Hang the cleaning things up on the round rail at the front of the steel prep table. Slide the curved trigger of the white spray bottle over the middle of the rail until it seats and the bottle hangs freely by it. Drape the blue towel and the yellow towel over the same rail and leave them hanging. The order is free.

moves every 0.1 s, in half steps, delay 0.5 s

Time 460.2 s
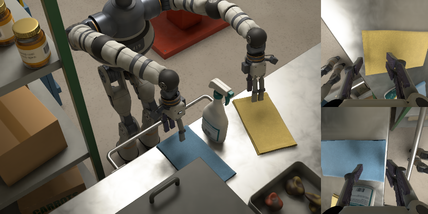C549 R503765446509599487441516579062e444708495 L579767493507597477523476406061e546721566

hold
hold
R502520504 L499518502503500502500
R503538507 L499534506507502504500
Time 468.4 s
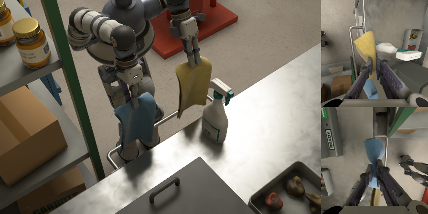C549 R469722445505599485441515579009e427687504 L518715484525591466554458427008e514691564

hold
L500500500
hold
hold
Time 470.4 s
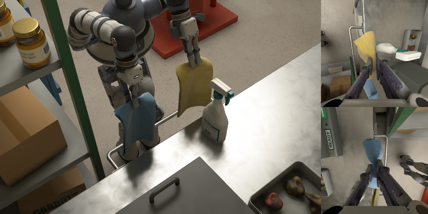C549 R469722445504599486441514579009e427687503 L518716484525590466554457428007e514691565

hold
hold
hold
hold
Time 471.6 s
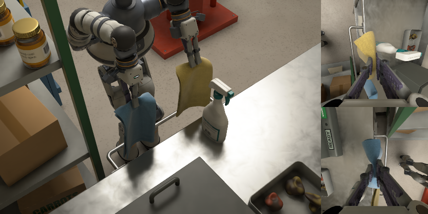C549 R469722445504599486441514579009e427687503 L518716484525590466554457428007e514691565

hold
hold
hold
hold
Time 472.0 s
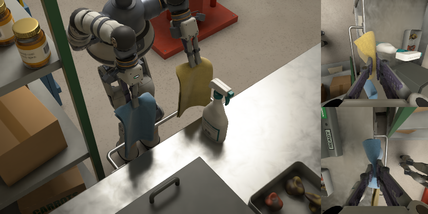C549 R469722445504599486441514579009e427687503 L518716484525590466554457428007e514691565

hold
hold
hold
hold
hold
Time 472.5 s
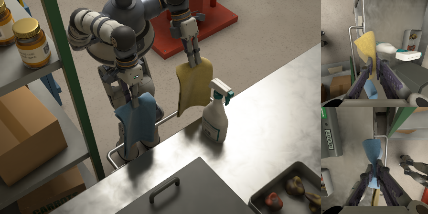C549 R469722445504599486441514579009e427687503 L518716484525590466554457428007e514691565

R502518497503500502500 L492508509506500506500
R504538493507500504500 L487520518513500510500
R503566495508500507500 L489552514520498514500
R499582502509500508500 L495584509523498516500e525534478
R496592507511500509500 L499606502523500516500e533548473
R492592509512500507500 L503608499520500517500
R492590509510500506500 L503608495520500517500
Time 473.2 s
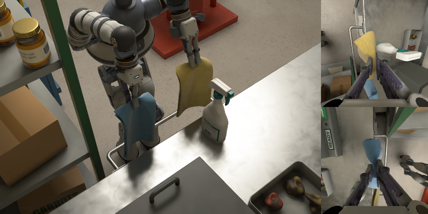C549 R469723445504599486441513579009e428688503 L518716485524591467555459427008e514691565

R490592513509500508500 L501608498520500517500
R488590516511500509500 L494606506521500515500
R483582525511500509500 L485594521520500514500
R469562540 L467572543516500512500e540524508
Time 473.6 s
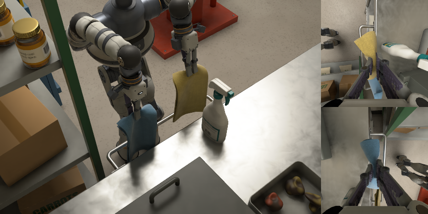C549 R469739444499600492440505580009e427690500 L516731487515597481558476422007e519697561

R460542551503500502500 L457548560511500509500
R458528559 L457540560508500507500
R459534557 L463554550508500507500
R468544542 L479568527
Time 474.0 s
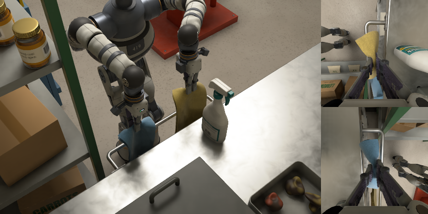C549 R468758447494600499440497580009e426693498 L516753487504600495560494420007e522708556

R479552527 L491574511
R491562511 L499578502e512538491
R499564502 L501578498e511542490
R502566497 L502576497e509540489
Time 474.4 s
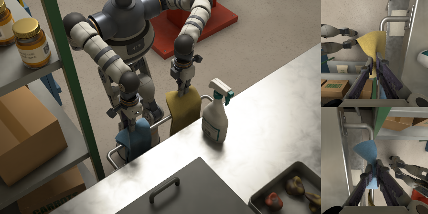C549 R460768456492600501440494580009e420688500 L509766497498600503560504420007e531710559

R502564497 L501574498e506536490
R502550497 L500560500e502530492
R502532497 L501538498e500518496
L502518501e499510497
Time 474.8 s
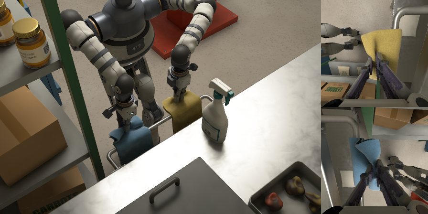C549 R456777462492600502440493580009e417687500 L506779500496600505560507420007e535715559

R499508502 L500510500
hold
hold
hold
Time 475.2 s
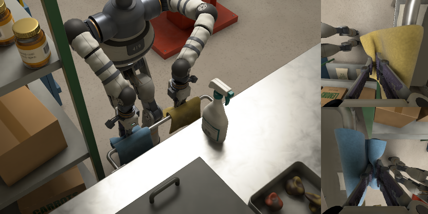C549 R456792462491600503440493580009e421693496 L506796500496600506560507420007e536723557

hold
hold
hold
hold
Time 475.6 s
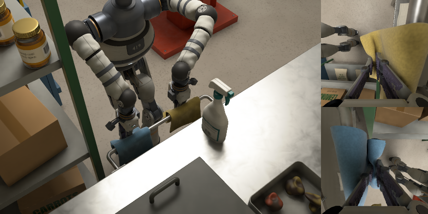C549 R456793462492600502440493580009e422694495 L506798500496600505560507420007e536724557

hold
hold
hold
hold
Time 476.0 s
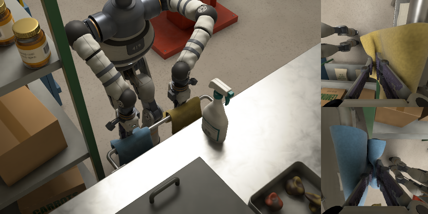C549 R456793462492600502440493580009e422694495 L506798500496600505560507420007e536724557

hold
hold
hold
hold
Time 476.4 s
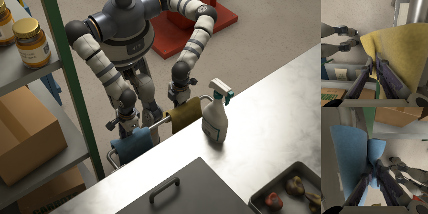C549 R456793462492600502440493580009e422694495 L506798500496600505560507420007e536724557

hold
hold
R500502500502500501519 L500500500502502501521
R499502502 L499500502500500500500
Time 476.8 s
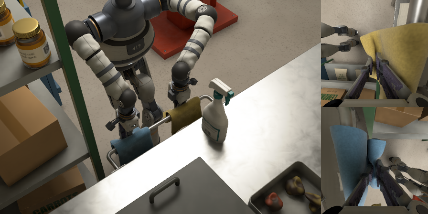C549 R456793462492600502440493580009e422694495 L506798500496600505560507420007e536724557

R498500503500500500535 L498500503500500500537
R495500509 L495500509
R490500513 L493500512
R489498514 L492498514
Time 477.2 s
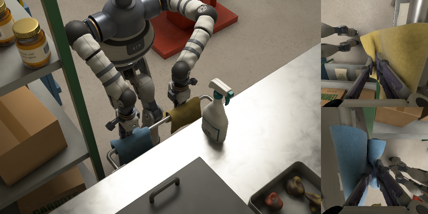C549 R456793462492600502440493580009e422694495 L506798500496600505560507420007e536724557

R489496514 L487496518
R482492522 L481492524
R481490524 L481488524
R489494514 L491492515
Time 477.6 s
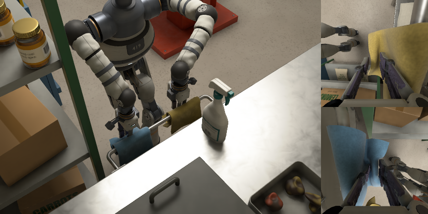C549 R455794463492600502440493580032e421693496 L505798502496600505560507420039e536724557

R497498505
hold
hold
hold
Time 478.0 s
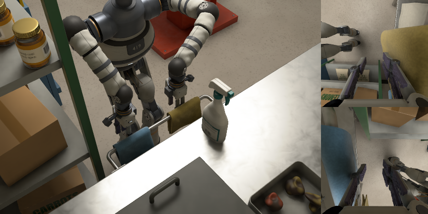C549 R453793467492600502440494580044e419690498 L503797505496600505560507420044e537721559

hold
hold
hold
hold
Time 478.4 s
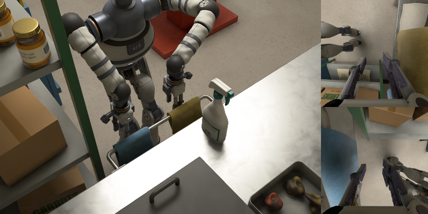C549 R451792469492600502440493580044e418689499 L501796507496600505560507420044e538720559

hold
hold
hold
hold
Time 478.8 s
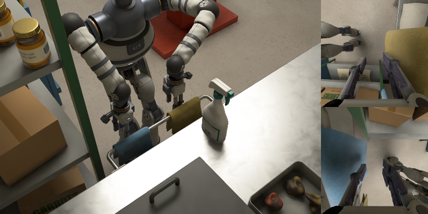C549 R451792469492600502440493580044e418689499 L501796507496600505560507420044e538720559

hold
hold
hold
hold
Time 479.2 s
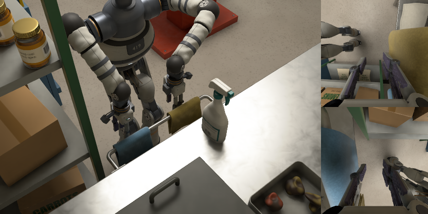C549 R451792469492600502440493580044e418689499 L501796507496600506560507420044e538720559

hold
hold
hold
hold
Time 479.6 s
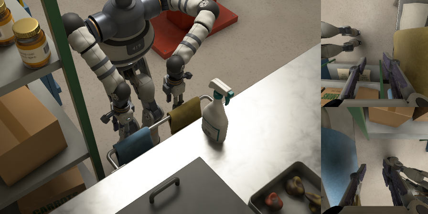C549 R451792469492600502440493580044e418689499 L501796507496600506560507420044e538720559

hold
hold
hold
hold
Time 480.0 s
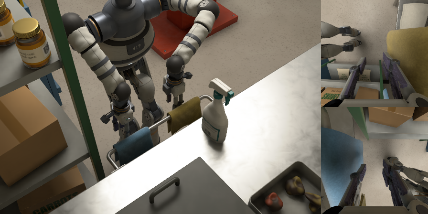C549 R451792469492600502440493580044e418689499 L501796507496600506560507420044e538720559

hold
hold
hold
hold
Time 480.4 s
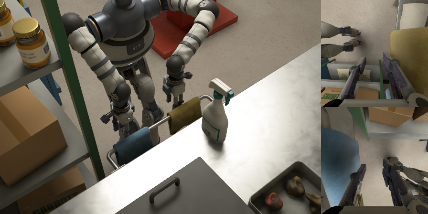C549 R451792469492600502440493580044e418689499 L501796507496600506560507420044e538720559

hold
hold
hold
hold
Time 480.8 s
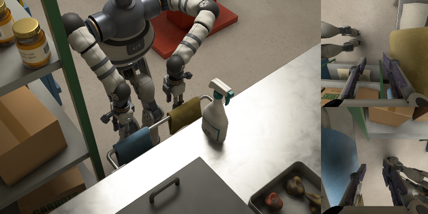C549 R451792469492600502440493580044e418689499 L501796507496600506560507420044e538720559

hold
hold
hold
hold
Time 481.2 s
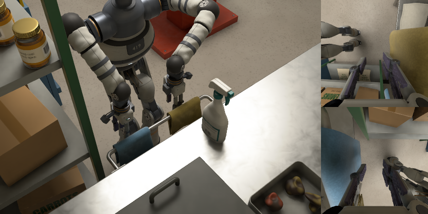C549 R451792469492600502440493580044e418689499 L501796507496600506560507420044e538720559

R500476500507502504500 L498470499499504497500
R499448502513502505500 L497436501499508495500e493468508
R499422502520500510500 L499406502498512492500e490452513
R496408502525500513500 L501394503499514490500e485448514
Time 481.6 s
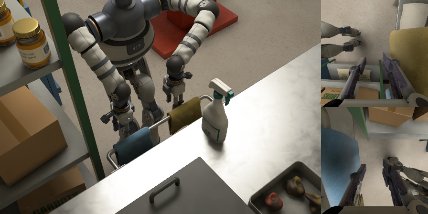C549 R451792469492600502440493580044e418689499 L501796507496600506560507420044e538720559

R499402497528500515500 L501390498499514490500e478448513
R504402486525500513520 L504388493499514490503e472450509
R515424463511500502500 L510410487498520487500
R526442437492500490540 L514430480499526483505
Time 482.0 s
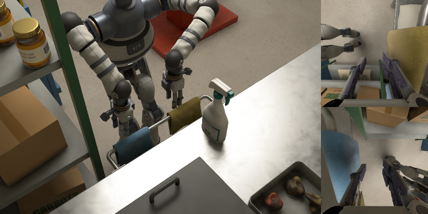C549 R451785469489599508441487580044e417688499 L501788507498600505557505418044e537717560

R533454417480500486500 L518440474496532479500
R535464411477500484540 L521448468496532479505
R537468408475500483529 L523452465496532479500
R537470410475500483518 L524456463496532476500
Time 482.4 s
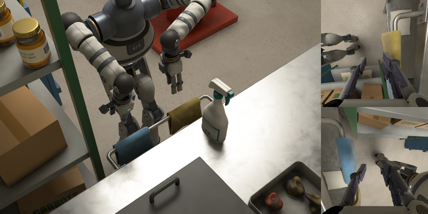C549 R452765467482595524443470576044e417688499 L502766506505600503548500412044e533706563

R531476430480500486500 L524454463494534475500
R520484451486500492500 L526454464495534478505
R511492474491500495500 L524454463495534478500e480492498
L524454463495532478503e483496497
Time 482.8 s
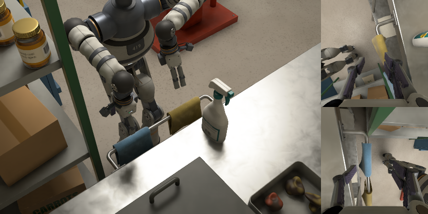C549 R458756450492599512441485579095e421692497 L506754501519598498528492404052e527701563

L524454463495532478500
L524452463493532477500
L524458463495534478500
L525454462495534478505
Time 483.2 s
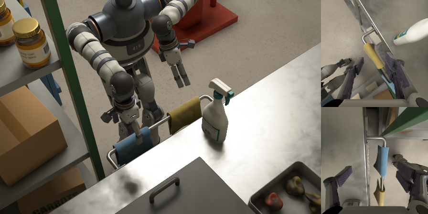C549 R463752438499600501440498580110e426698493 L511744494532594489503487401057e520698561

L525452462493534477500
L524454463493532477500
L524454463493532477503
L524454461495534478506
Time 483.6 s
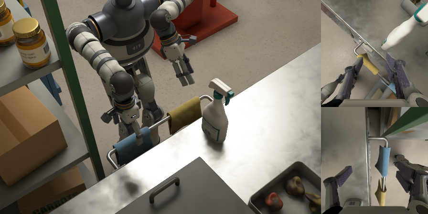C549 R464752437500600500440500580110e426698493 L516735486542588477478485404060e517697561

L525454462493534480500
L524454463493534480500
L524452463493532477500
L522454464495532478504e511504502
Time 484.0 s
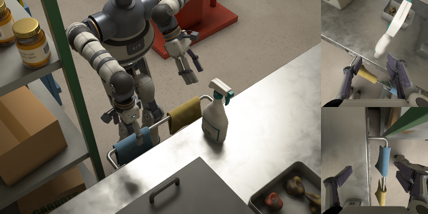C549 R464752437500600500440500580110e426698493 L521725479548580463454487412067e515695562

L519462469494528483500
L515472474494522487500
L509484485495512492500
L504492493
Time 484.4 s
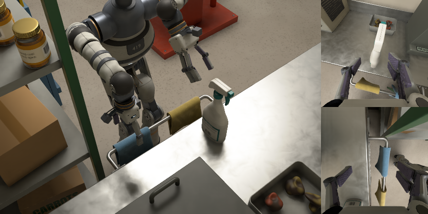C549 R464752437500600500440500580110e426698493 L526716471549571449433493426071e515694563

hold
hold
hold
L513512487499502497497
